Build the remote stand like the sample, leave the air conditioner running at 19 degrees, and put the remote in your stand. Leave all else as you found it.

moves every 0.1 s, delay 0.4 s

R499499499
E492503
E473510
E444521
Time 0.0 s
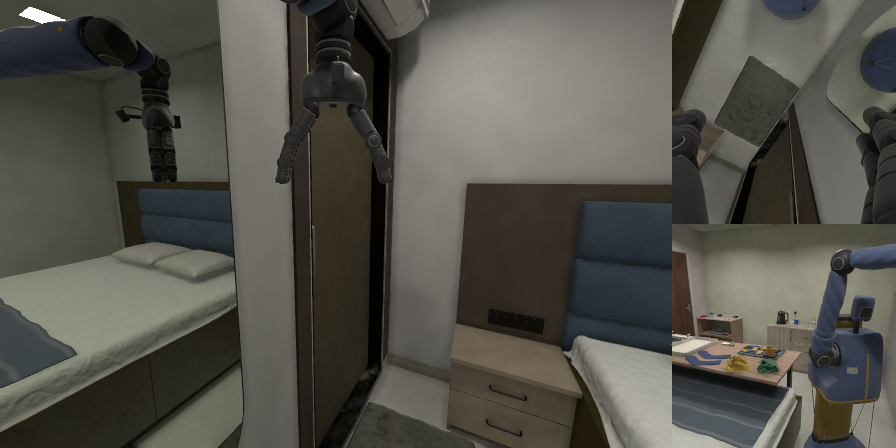C509 R500499372500600499400500496152t500408677i515590678m485590678e555433274 E498509

E412532
E383543
R499499498 E360551
E346556
E341558
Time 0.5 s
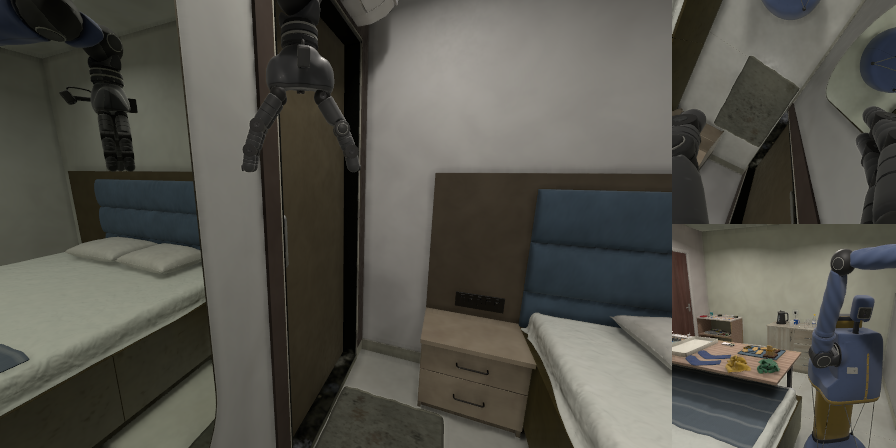C512 R480497371500600499402500482152t500408677i515590678m485590678e548432280 E490512

E346556
E360551
E382543
E410533
E444521
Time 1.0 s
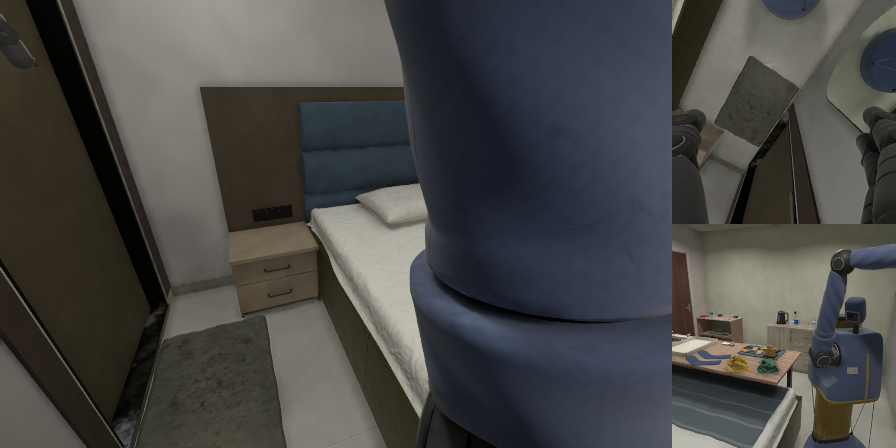C528 R385491315501600500442500419152t500408677i515590678m485590678e497425297 E446528

hold
hold
hold
hold
hold
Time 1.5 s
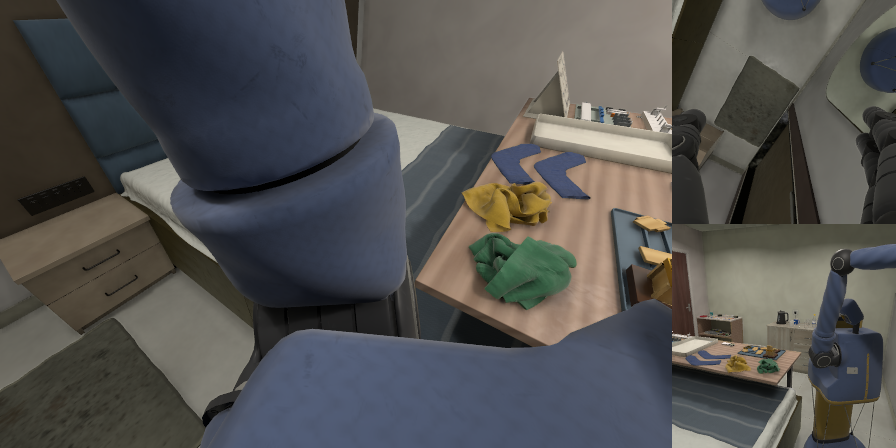C540 R356486244501600500491500400152t500408677i515590678m485590678e461421286 E415540

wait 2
E513493
E539480
E573463
E605446
E627435
E636431
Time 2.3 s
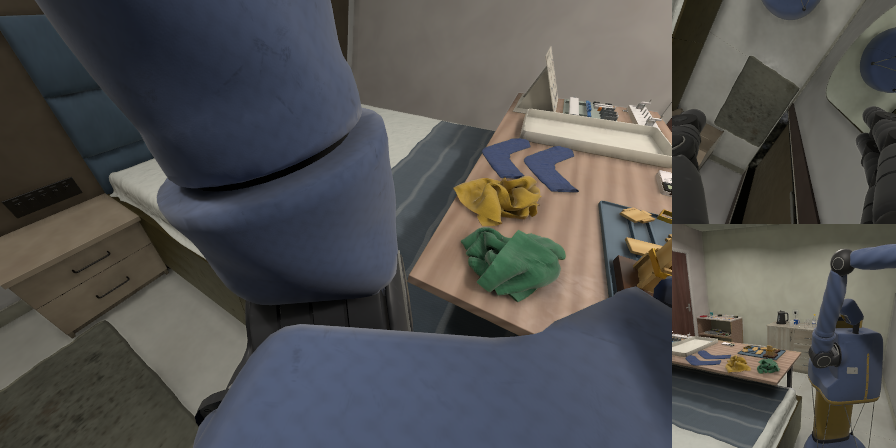C540 R356486243501600500493500400152t500408677i515590678m485590678e460421286 E415540

E630434
E609445
E575462
hold
hold
